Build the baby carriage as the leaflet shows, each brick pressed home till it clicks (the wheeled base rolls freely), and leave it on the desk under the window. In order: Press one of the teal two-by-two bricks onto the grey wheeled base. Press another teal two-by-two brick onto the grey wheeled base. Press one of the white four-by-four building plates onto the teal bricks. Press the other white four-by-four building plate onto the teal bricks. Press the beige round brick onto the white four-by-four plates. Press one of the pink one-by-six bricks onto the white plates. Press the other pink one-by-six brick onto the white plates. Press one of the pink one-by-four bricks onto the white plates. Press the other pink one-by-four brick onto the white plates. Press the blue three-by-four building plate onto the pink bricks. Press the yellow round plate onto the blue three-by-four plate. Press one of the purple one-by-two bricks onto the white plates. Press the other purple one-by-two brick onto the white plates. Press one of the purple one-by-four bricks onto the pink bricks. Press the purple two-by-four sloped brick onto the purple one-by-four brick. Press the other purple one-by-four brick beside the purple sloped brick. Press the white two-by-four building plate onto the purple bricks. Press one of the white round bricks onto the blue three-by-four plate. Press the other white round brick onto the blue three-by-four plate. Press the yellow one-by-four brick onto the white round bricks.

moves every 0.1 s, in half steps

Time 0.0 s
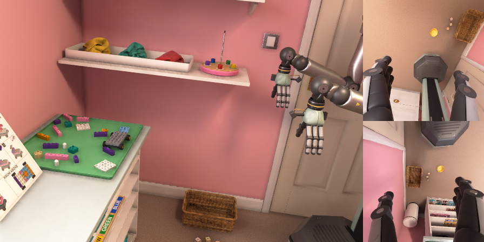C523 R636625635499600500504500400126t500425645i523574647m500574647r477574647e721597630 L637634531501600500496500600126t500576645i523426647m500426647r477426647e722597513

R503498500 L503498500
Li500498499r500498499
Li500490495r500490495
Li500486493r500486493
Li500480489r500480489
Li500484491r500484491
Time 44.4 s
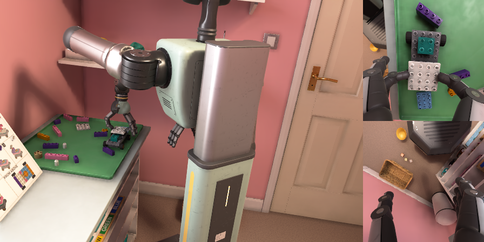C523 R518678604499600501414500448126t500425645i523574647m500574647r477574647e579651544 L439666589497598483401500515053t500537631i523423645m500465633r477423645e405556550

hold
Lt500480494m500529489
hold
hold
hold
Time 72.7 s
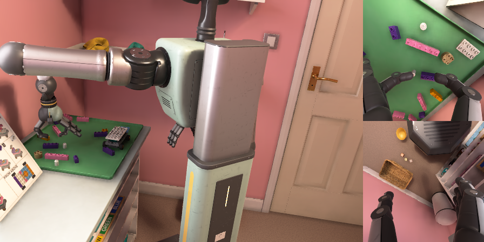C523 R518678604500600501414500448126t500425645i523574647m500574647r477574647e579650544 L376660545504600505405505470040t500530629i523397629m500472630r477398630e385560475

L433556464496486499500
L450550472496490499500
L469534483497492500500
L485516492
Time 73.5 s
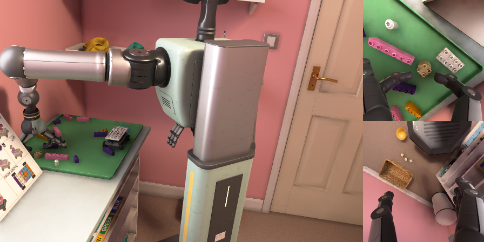C523 R518678604500600501414500448126t500425645i523574647m500574647r477574647e579650544 L363672539505600502408505462040t500530629i523397629m500472631r477397629e385563478

L504518498
L504520498
L503518500t500497499m500502500
L503514500t500494499m500505500
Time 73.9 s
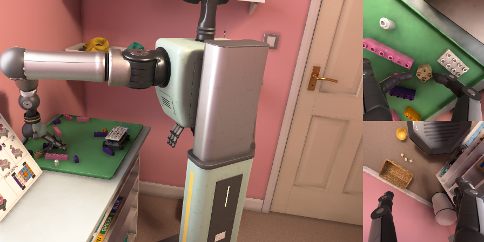C523 R518678604500600501414500448126t500425645i523574647m500574647r477574647e579650544 L364676539505600502408505461040t500529629i523397629m500472631r477397629e385565479

L503510500t500490500m500509500
Lt500489500m500511500
Lt500500499i500501501m500503499r500501501
Lt500496497i500503503m500511494r500505504
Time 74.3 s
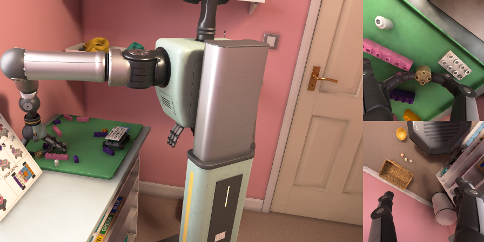C523 R518678604500600501414500448126t500425645i523574647m500574647r477574647e579650544 L364678539505600502408505461028t500523630i523397629m500477632r477397629e385565480

Lt500490493i500506505m500521487r500506505
Lt500486492i500507506m500523486r500506505
L503496500t500484492i500507505m500523487r500506505
L504484501i500506505r500506505
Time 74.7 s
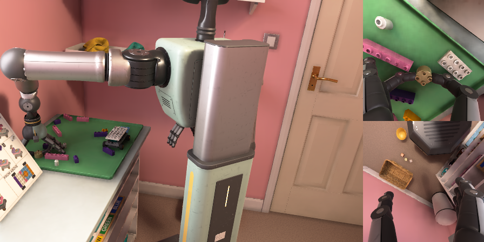C523 R518678604500600501414500448126t500425645i523574647m500574647r477574647e579650544 L364678539505600502408505462026t500523628i523404635m500479629r477404634e385565480

L509466505i500507505r500507505
L525442514500498500500i500507504r500507504
L542426525500496500500i500505503m500524487r500507504
L560426535500494500500r500507504
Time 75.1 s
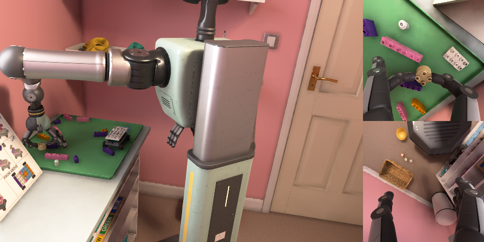C523 R518678604500600501414500448126t500425645i523574647m500574647r477574647e579650544 L369667542505600502408505460026t500523628i523414642m500479629r477412640e385563477

L573438544500494500500r500507504
L583462551500492500500r500507504
L588480555500492500500
L592492556499492499500e493488561
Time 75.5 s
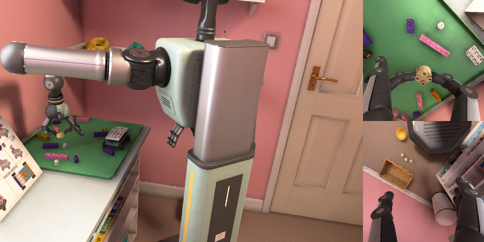C523 R518678604500600501414500448126t500425645i523574647m500574647r477574647e579650544 L386658553504600503411505455026t500523628i523416643m500479629r477419644e384560482

L591496557499492499500e494486570
L591496557500492500500
L592498556501492499500
L592500553501492499500
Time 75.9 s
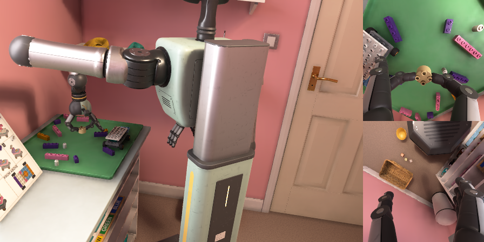C523 R518679604500600500414500448126t500425645i523574647m500574647r477574647e579650544 L405657565504600503414505450026t500523628i523416643m500479629r477421645e384559498

L592498556500492500500e511496590
L592498556500494500500e515496591
L591498557501494499500e522496592
L586500553501492499500
